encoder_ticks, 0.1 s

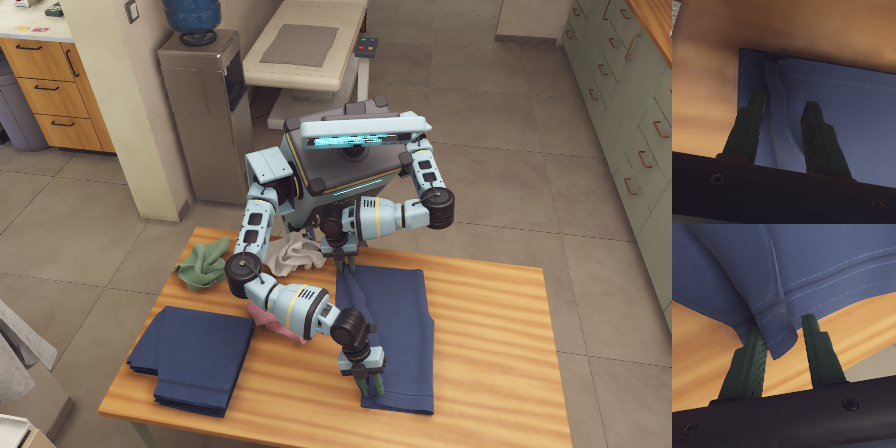R joints 117 37 -88 77 -103 63 80, 700 -222 838, 42 16 -89, 52 77 38, 29. L joints 126 -14 -96 107 -90 95 87, 293 -96 835, 12 18 -97, 53 82 22, 30. Torso joints 329. Base. Camera 1223 -577 2033, -65 31 -69, 43 90 0
3381,2472,1048,2929,871,2767,2955,29,3478,1893,957,3261,1028,3134,3038,30,329,0,0,2048

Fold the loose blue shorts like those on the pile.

3380,2474,1048,2931,871,2767,2954,29,3445,1894,975,3258,1004,3169,3037,30,330,0,0,2048
